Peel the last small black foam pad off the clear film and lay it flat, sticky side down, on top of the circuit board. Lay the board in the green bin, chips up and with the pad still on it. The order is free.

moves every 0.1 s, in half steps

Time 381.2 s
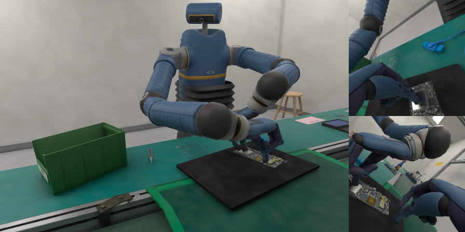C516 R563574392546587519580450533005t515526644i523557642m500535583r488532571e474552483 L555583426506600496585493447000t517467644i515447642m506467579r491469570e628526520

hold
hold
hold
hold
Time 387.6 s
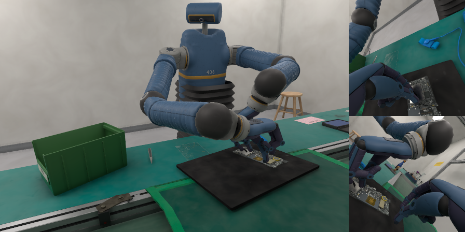C516 R563574392546587519580450533004t515527644i518557642m504535583r491532570e474552483 L558583424514599490584483448000t516468644i517440642m504466583r491469570e628523520

Li501501500m499499500
hold
Lt499503498i500499500
Ri499500500 L499496504498500498500i499503500m500500501
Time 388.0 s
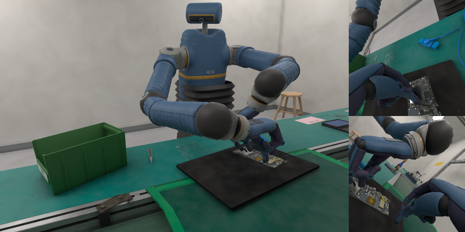C516 R563574392546587519580450533004t515527644i517557642m505534583r491532570e474552483 L558583424514598490584483448000t517466644i518440642m503465582r491469570e628523520

L497496507t498502498i499504500
L495496507497500495500t499502498i500504500
L495496505t498503498i500505499
L497496506498500498500i500505499m499499501
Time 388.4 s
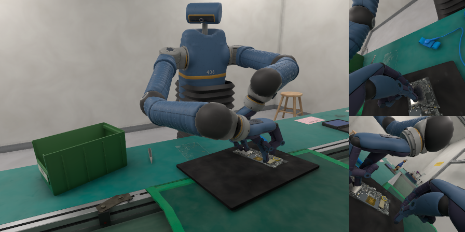C516 R563574392546587519580450533004t515527644i517557642m505534583r491532570e474552483 L557583424517598489583480448000t517461643i518442643m503466582r491469570e628522520

Li500505500
Li500504500
Lt499505499i499504500m501500500
Rm501500500 Lt499499499i499500499
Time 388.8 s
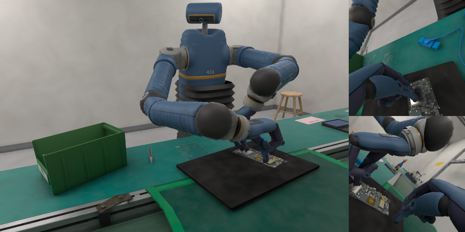C516 R563574392546587519580450533004t515527644i517557642m505534583r491532570e474552483 L557583425517598489583479448000t516461643i518446643m503465583r491469570e628522520

L499496504t499494499i499504498m501500498r500500499
Ri499500500 Lt499493499i499505498m501500497r500500496
Lt499495499i499506498m501500497
L502498502500500502500t500495499m501500497r500500496
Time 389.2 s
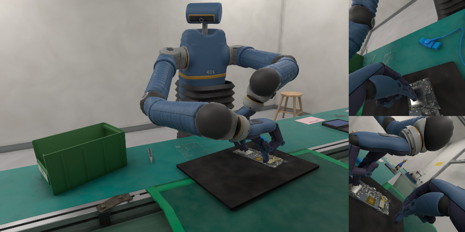C516 R563574392546587519580450533004t515527644i516557642m506534583r491532570e474552483 L556583425517598489583479448000t515459643i516446642m505465580r491468566e628522520

Ri499499500 L502498502501500504500m501500496r500499496
L502498502503500505500
L502498502505500507500m501500496r500499498
L504500501506500511500i500505498m501500496r500499498
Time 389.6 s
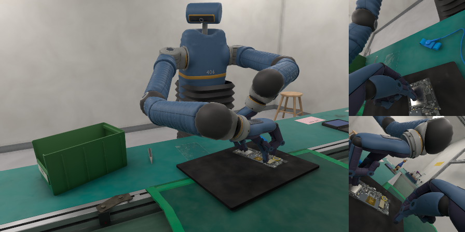C516 R563574392546587519580450533004t515527644i515557642m506534583r491532570e474552483 L556583425514599491584483448000t516459643i516446642m506465578r491467563e628523520

L506502501508500514500
L506502501509500516500
L506504501511500516500
L504506501509500514500t498496500m500500496
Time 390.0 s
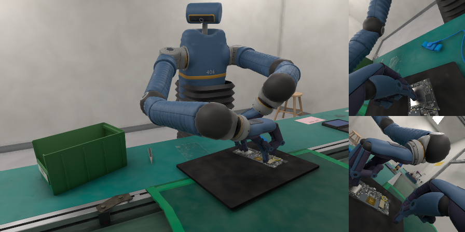C516 R563574392546587519580450533004t515527644i515557642m506534583r491532570e474552483 L557583425501600498585498447000t516458642i516445642m506465578r491467561e627527520

L504506503508500512500
L504506503505500507500
hold
hold
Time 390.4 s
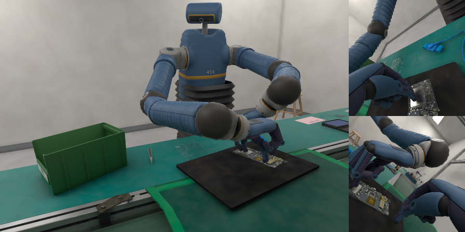C516 R563574392546587519580450533004t515527644i515557642m506534583r491532570e474552483 L556584425497600501585503447000t515459643i516445642m506465577r491467561e625528520

L501504504502500502500
L499504504
L499506504501500504500e478500496
L499504506503500505500e480494498
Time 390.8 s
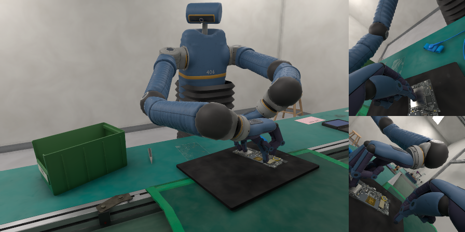C516 R563574392546587519580450533004t515527644i515557642m506534583r491532570e474552483 L556584425495600502585506447000t515459643i515444643m506465577r491467561e625528520

Rt500500499 L499504506503500505500e478498498
L497504506503500505500e476502497
L497502506503500507500t500497500m501500496e474506497
L499500506503500507500
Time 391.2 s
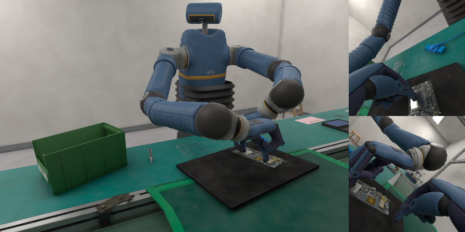C516 R563574392546587519580450533002t516529644i515557642m506535583r491532570e474552483 L555584425491599505584510447000t515459643i516447642m506465577r491467561e625527520

L499502506r500499500
Lm500500496
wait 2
L499498504
Rt499497500 L499494504t500498500i500503499
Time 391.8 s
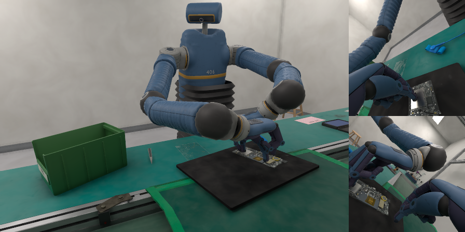C516 R563574392546587519580450533001t516529644i515557642m506535583r491532570e474552483 L555584425490599506584512447000t516459643i516447642m506466576r491466561e624528520

L501490506r500501501
L501486506t499498500
Rt499499500 L501484504r500501502
L501484504
